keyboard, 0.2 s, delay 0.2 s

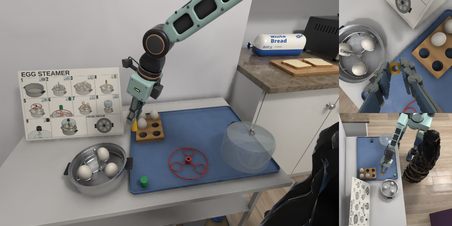R -124 358 488, -36 92 14, 36 -1 93, 21. Base. Camera 544, 0 57 82, 100 0 0

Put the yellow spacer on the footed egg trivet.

> a36 r8 s27 q1 x6
